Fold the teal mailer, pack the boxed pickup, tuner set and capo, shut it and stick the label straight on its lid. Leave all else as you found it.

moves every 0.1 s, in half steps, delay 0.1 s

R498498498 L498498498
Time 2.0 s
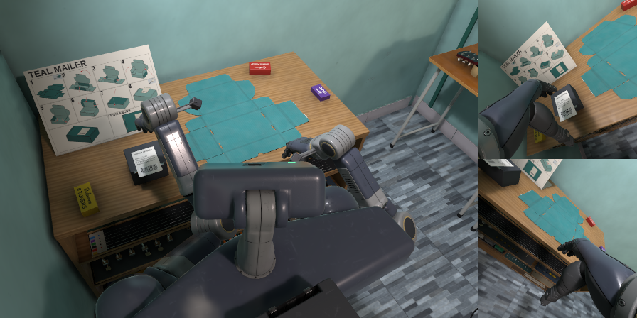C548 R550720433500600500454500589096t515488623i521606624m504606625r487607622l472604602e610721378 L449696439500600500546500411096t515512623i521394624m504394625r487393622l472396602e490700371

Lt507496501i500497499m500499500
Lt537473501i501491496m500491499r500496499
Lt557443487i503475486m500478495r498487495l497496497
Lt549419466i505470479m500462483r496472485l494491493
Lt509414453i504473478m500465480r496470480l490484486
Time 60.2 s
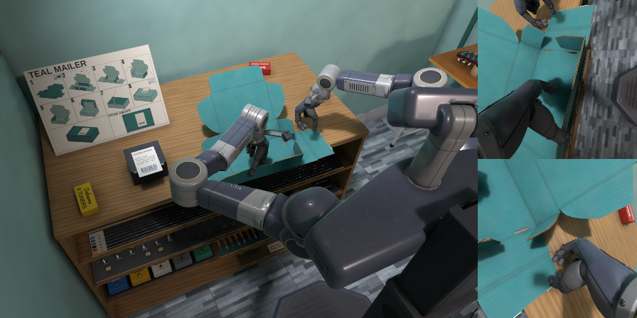C548 R573747506528593476429537560028t515525624i524568625m506568625r490540566l479539560e647674470 L522743454485592464467461414096t514508623i524394624m506393625r490460566l478461560e475680387

Re505572497 Lt501499500
Re501566494 Lm500481495
Re493566493 Lt501501500
Re490570488 Lm500482496
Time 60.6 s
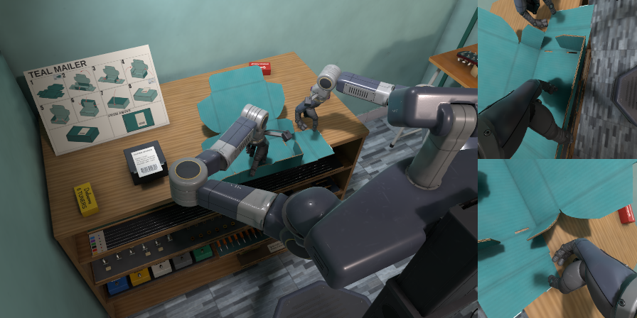C548 R573747506528593476429537560028t515525624i524568625m506568625r490540566l479539560e649689470 L522743453485592464467461414096t515507624i524394624m506392625r490460566l478461560e475679387

Re482568487
Ri500502501e480562485
Re476560482 Lt500499500m500482496
R503506496e471558480 Lt499499500
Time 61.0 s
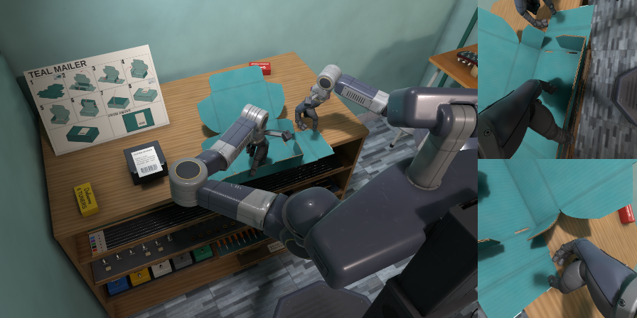C548 R573747506528593476429537560028t515525624i524568625m506568625r490540566l479539560e646703467 L522743454485592464467461414096t516509623i524394624m506393625r490460566l478461560e475679387

Re469552479
R503506496e467548479 Lm501483496
R507488497e475524488
R511464495500498500500i501502500
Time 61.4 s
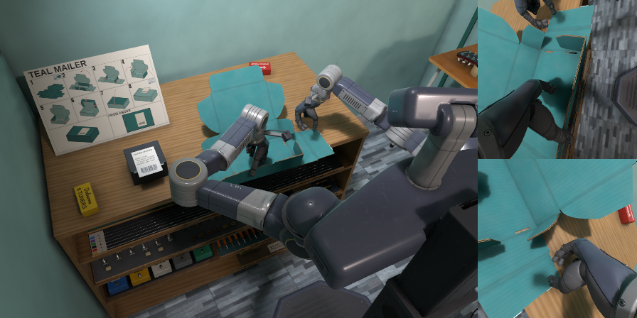C548 R573747506528593476429537560029t515525624i523569625m506568625r490540566l479539560e639714463 L522743454485592464467461414096t516508623i524394624m506393626r490460566l478461560e475679387

R523456481508492513500i501499500 Lm500483495
R538462459518484529500i500498500
R551472443525480538500i500498500 Lm500483495
R558474434526480542500 Lm500484496
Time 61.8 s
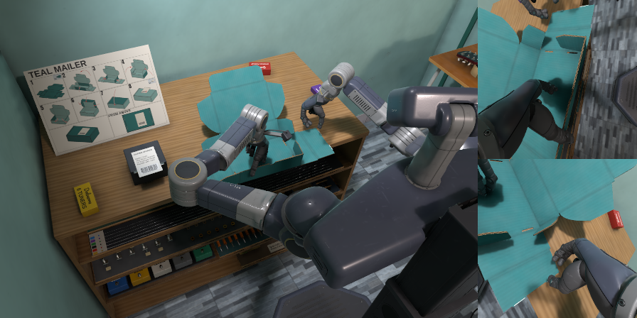C548 R578739501519597485422525557029t515525624i524570626m506568625r490540566l479539560e646720459 L522743454485592464467461414096t516508623i524394624m506393625r490460566l478461560e475679387

R559478430528478544500
R557486427528478546500 Lt499500500
R553494427523480548500
R551504425521482550500
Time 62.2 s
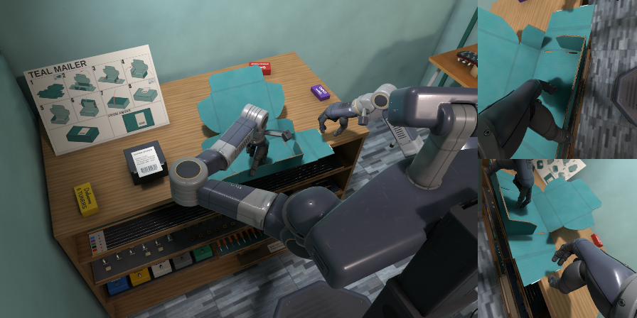C548 R590735487486599507412484545029t515525624i524569626m506568625r490540566l479539560e661741435 L522743454485592464467461414096t516508623i524394624m506393625r490460566l478461560e475679387

R549512426519482551500 Lm501485496
R545518430519482553500
R538534445519486549500
R527558466516492543500
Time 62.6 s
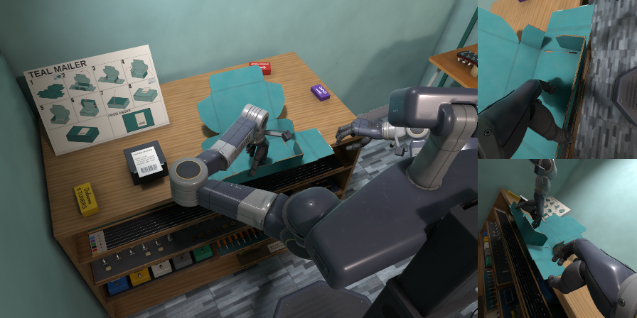C548 R598735473453587516419450530029t515525624i524569626m506568625r490540566l479539560e647755399 L522743454485592464467461414096t515509623i524394624m506392625r490460566l478461560e475679387

R514576488511494534500 Lm501486497
R502588512506498525500
R496596528505502519500
R493596531505502519500
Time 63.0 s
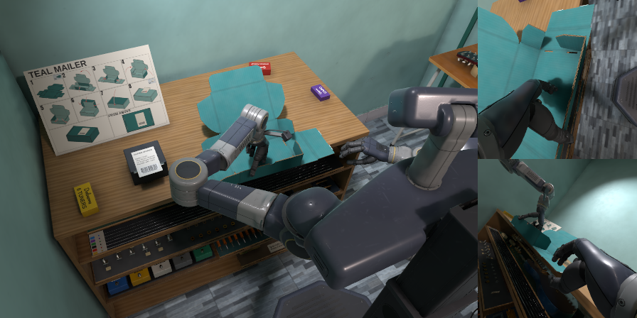C548 R602750468427564523438423519029t515525624i524569626m506568625r490540566l479539560e631754386 L522743454485592464467461414096t515509623i524394624m506392625r490460566l478461560e475679387

R495574523504502513500
R496534512501502504500 Lm500487498
R500506502
hold
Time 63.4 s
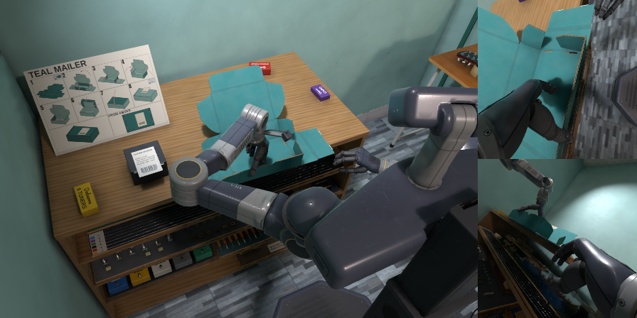C548 R600765473421556526447417517029t515525624i524569626m506568625r490540566l479539560e633754387 L522743454485592464468461414096t515509623i524394624m506393625r490460566l478461560e475679387

hold
hold
hold
R502500502
hold
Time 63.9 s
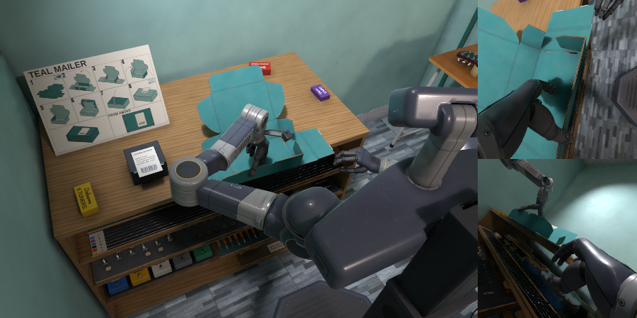C548 R600764473422556526446417517029t515525624i524569626m506568625r490540566l479539560e633754387 L522743454485592464467461414096t515509623i524394624m506393625r490460566l478461560e475679387

Lm501487498
hold
Lt500499500
hold
hold
hold
Lm500487497
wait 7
Lt499500500
hold
hold
Lt499499500m501488497
hold
hold
hold
Lm500488498
hold
hold
hold
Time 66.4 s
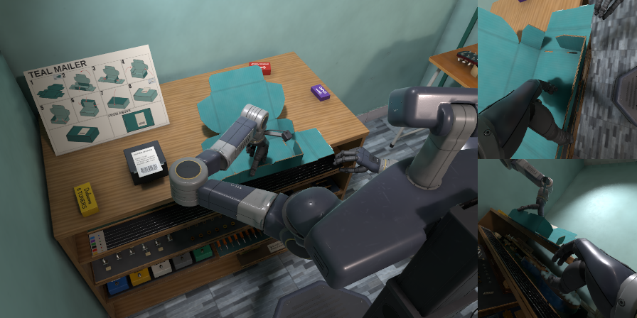C548 R600764473422556526446417517029t515525624i524569626m506568625r490540566l479539560e633755387 L522743454485592464467461414096t515508623i524394624m506393625r490460566l478461560e475679387

Lm501488499
R494500501
R472500512500502500500
R454492524
R464470523499500496500
R481448517497494493500
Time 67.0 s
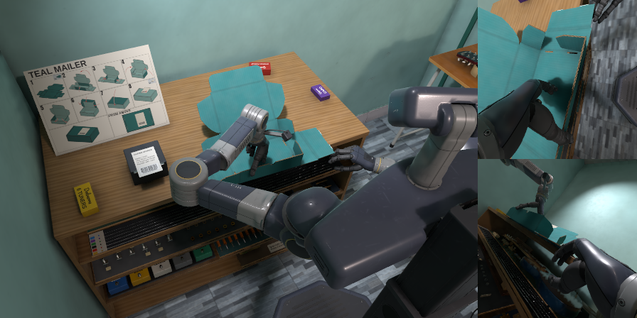C548 R596764475422556526447417518029t515525624i524569626m506568625r490540566l479539560e635755388 L522743454485592464467461414096t515508623i524394624m506394625r490460566l478461560e475679387

R491436517497486490500
R494432515498478488500m501501500e574500561
R491430517498472486500 Lt500499500
R487432518498468486500
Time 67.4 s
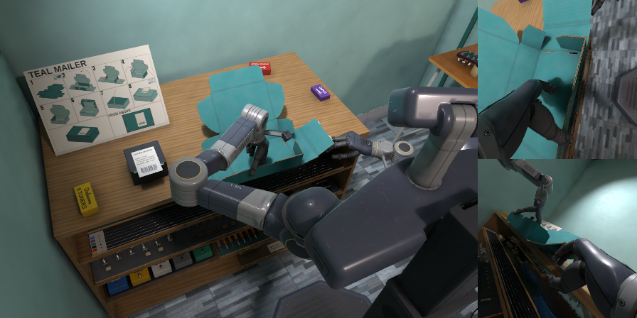C548 R592751479424563517439422513028t515525624i524569626m506568625r490540566l479539560e646755397 L522743454485592464467461414096t515508623i524394624m506394626r490460566l478461560e475679387

R477434517498464488500
R471438516500464488500
R462440515501466490500
R450444509501466490500m500502501
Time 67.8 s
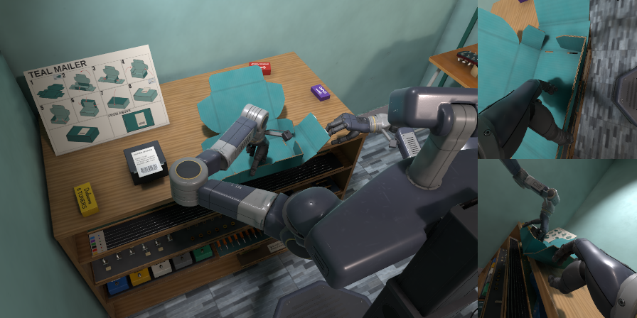C548 R588737483430571496429430496028t515525624i524569626m507568625r490540566l479539560e662747421 L522743454485592464467461414096t516508623i524394624m506394626r490460566l478461560e475679387

R437446503502466488500 Lm500487497
R426450495504470486500m499502501e481438592
R419462488506480487500e474448571
R420478482504490486500e469462550 Lm501487497
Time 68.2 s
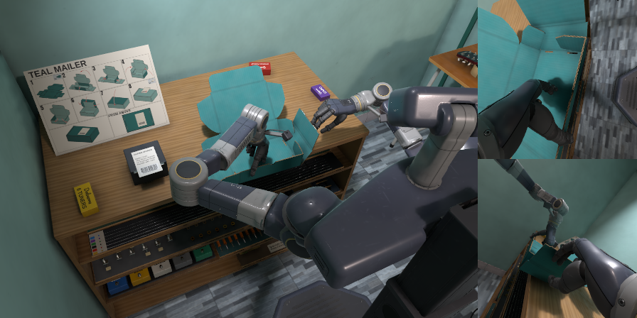C548 R574725483440578481426437476029t515525624i524569626m507568626r490540566l479539560e661733444 L522743454485592464467461414096t516508623i524394624m506394625r490460566l478461560e475679387

R428494478504496486500
R440506479506500487500
R452522481506500487500m500501500
R464532487506500485500
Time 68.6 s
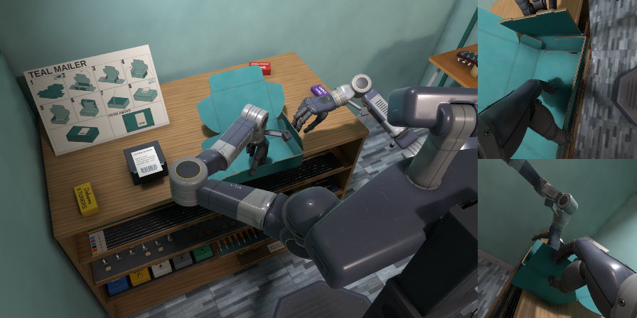C548 R559723478450584481421446470029t515525624i524569626m506569626r490540566l479539560e654727452 L522743454485592464467461414096t516508623i524394624m506393625r490460566l478461560e475679387

R477540491507500483500 Lm501487498
R489540494507500483500
R496526499506502489500m501500499
Ri499499499 Lm501488498
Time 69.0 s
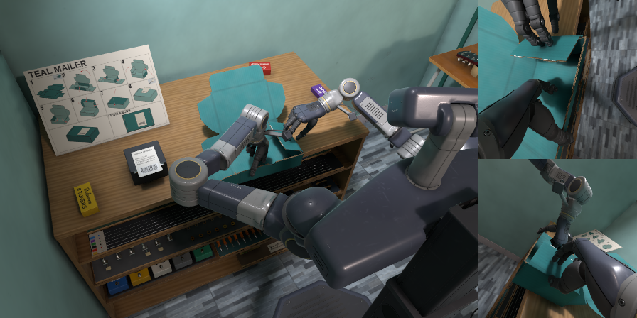C548 R554730476460590485415457468030t515525624i524569626m506571626r490540566l479539560e651726454 L522743454485592464467461414096t516508623i524394624m506393625r490460566l478461560e475679387

R504506501500500498500m500497499
Rm500498500
R502506502
Rm500499501
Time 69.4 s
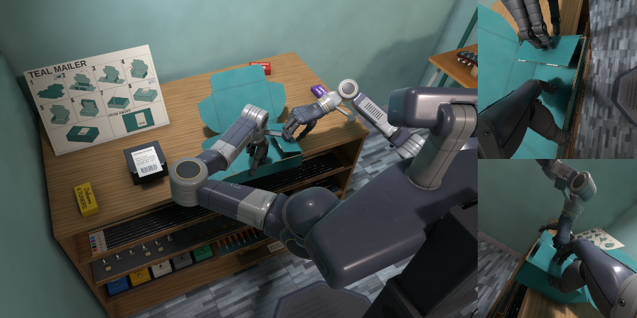C548 R554731476462591486415459468030t515525624i524570625m506569625r490540566l479539560e651726454 L522743454485592464467461414096t516508623i524394624m506393625r490460566l478461560e475679387

Ri500498500
Ri500498500 Lm500488499
hold
Rm499498500 L501510496
L500490500494496499500m501488498
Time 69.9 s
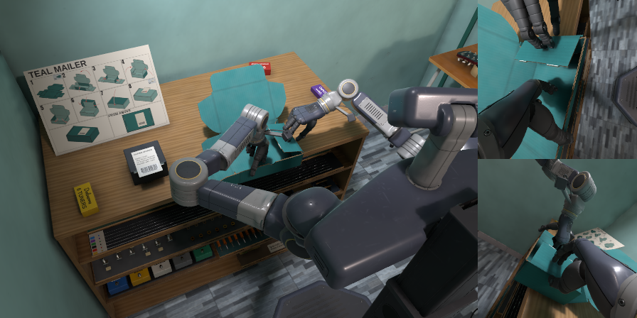C548 R554731476462591486415459468029t515525624i524568625m507569625r490540566l479539560e651726454 L522743454485592464467461414096t516508623i524394624m506393626r490460566l478461560e475679387

L501462506494490499500t500502500
Ri500500501m500498501 L500434516506484499500t500504500m500501499e502468500
L495420521521482495500t500504500m500509501e491464477
L486414526538482491500m499510501e482476455
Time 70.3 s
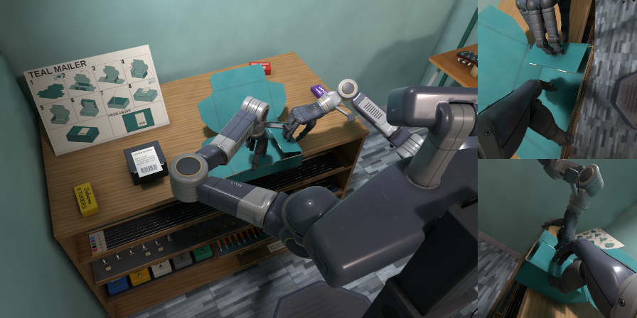C548 R554731476462591485415459468029t515525624i524568625m506569625r490540566l479539560e651726454 L522735456489593464474463411096t515510623i524394624m507383624r490460566l478461560e476675387

L481414536548480489500t500501500e478492444
Ri500500499 L479418547546480490500e487494464
L481426562537482493500e499492494
L483436576529484496500e509486520
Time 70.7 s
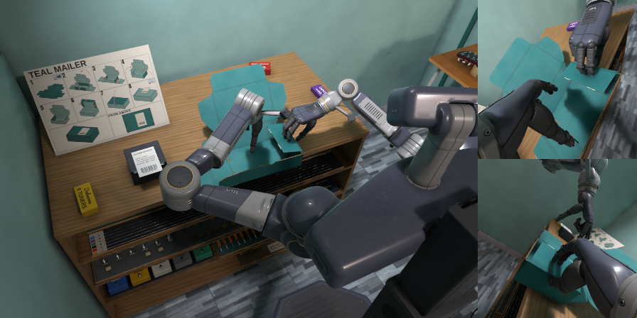C548 R553731476462591486415459468028t515525624i524568626m506568626r490540566l479539560e651726454 L518716465499600494486494401096t515512623i524394624m506393625r490460566l478461560e472671377

L483444587522484499500
L485448589518484501500
L485450589518484501500
Rm499498499 L485452591520484501500e529488551
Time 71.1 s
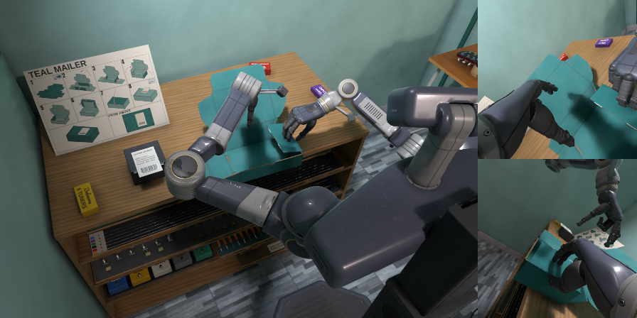C548 R554731476462591486415459468028t515525624i524568625m506568626r490540566l479539560e651726454 L515705482500599511497511401096t515512623i524394624m506393625r490460566l478461560e475668385

L483454592518484501500e535488554
L476468596512490500500e540496558
L472486599506496501500
Rm500498500 L471508589
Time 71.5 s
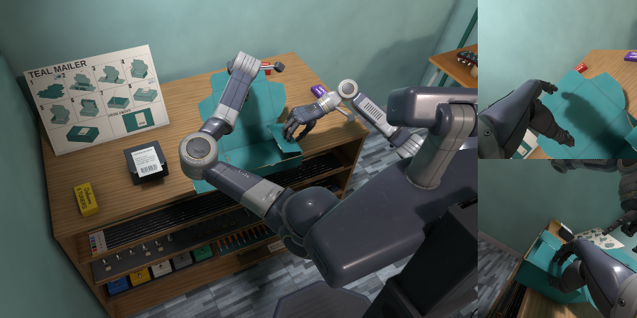C548 R553731476462591486415459468028t515525624i524568625m506568625r490540566l479539560e651726454 L510694506498597524509524403096t515512623i524394624m506393625r490460566l478461560e483666397

L473526573498500502500
Rm501498500 L484544540492500501500
L500556502488500498500
L511526465490500501500e486502486
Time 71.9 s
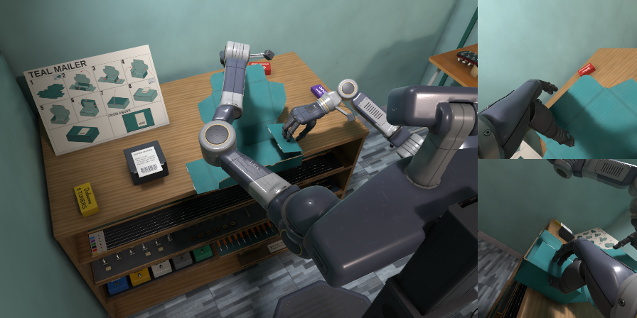C548 R554731476462591486415459468029t515525624i524568625m506569625r490540566l479539560e651726454 L504697521498597522510522403096t515512623i524394624m506393625r490460566l478461560e493670410

L521480438e465478461
L527456425e461470452
L528458421498500500500e466472455
L530464421494500499500e472474456
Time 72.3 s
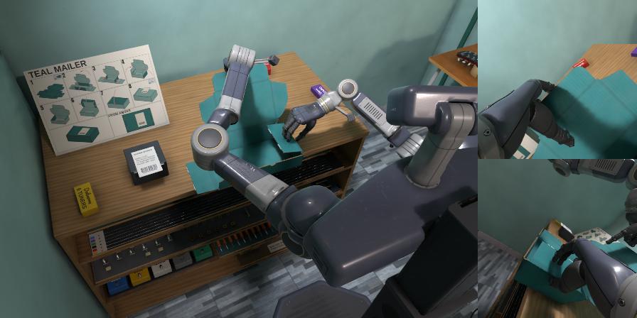C548 R553731476462591486415459468029t515525624i524568625m507568625r490540566l479539560e652726454 L507698513498598517510517402096t515512623i523392623m506393625r490460566l478461560e487667403

Rm499499501 L530470419e476474458
L530474419496500499500i500502501e478474456
L530478419496500499500e479492463
L529484423e480510471
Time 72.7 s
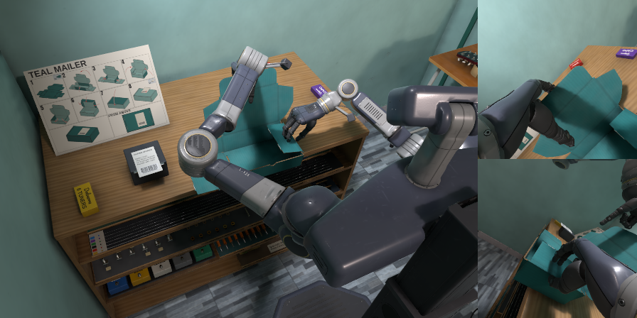C548 R554731476462591486415459468028t515525624i524568625m506568625r490540566l479539560e652726454 L514691495498599515510515402096t515512623i524394624m506393625r490460566l478461560e481661392

L526492429e481518475
L523496437i501501500e484528484
L520498446
Rm501501501 L511498467
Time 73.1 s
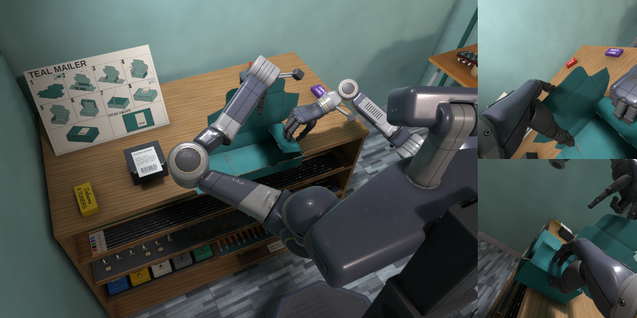C548 R554731476462591486415459468028t515525624i524568625m506567625r490540566l479539560e652726454 L520688479498599514510514402096t515512623i523395624m506393625r490460566l478461560e477664385

Rm501502501 L504498486
Rm501503501
hold
Rm500503501 Li499501500
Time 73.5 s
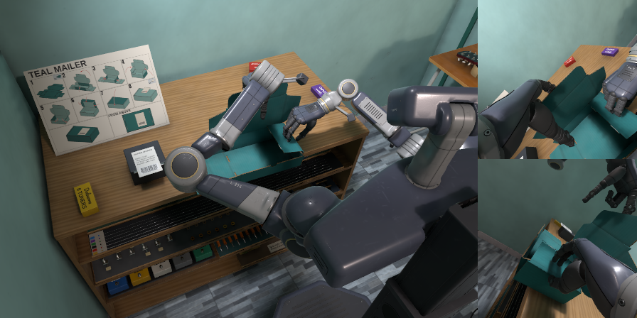C548 R554731476462591486415459468028t515525624i524568625m506566625r490540566l479539560e652726454 L522688473498599514510514402096t515512623i524395624m506393625r490460566l478461560e476665384

Li499502500
Rm500504502 Li499503501
Li499505502
R500506498500500498500m500504502 Li500506502
R500512498503500494500m500504502
R500518500504500488500 Li500502500
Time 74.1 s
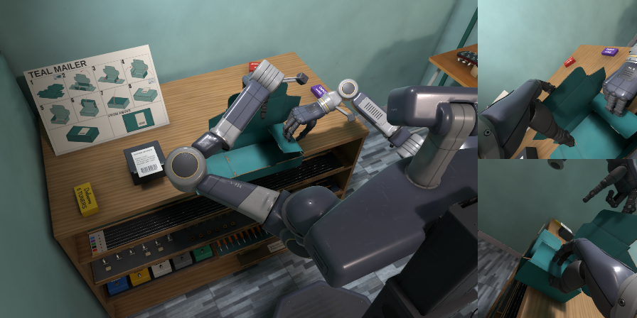C548 R554731476462591486414459468028t515525624i524568625m506568625r490540566l479539560e652726454 L522688473498599514510514401096t515512623i523400626m506393625r490460566l478461560e476665384

R498524500504500486500 Li500502500
R496532499505500482500e496486512 Li500503501
R494542497508500475500e494480515
R494548497508500471500m500503503
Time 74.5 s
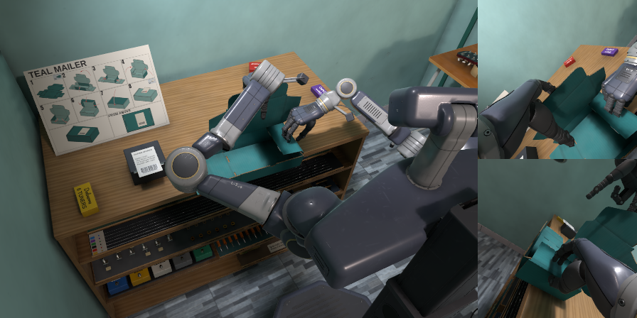C548 R554732476468594489412466467029t515525624i524569625m507569624r490540566l479539560e651723456 L522688473498599514510514402096t515513623i523402626m506393625r490460566l478461560e476665384

R496550499i500500501 Li500501500
Li500499499
Ri500500502m500504504 Li500499500
Ri500501502 Li500500501
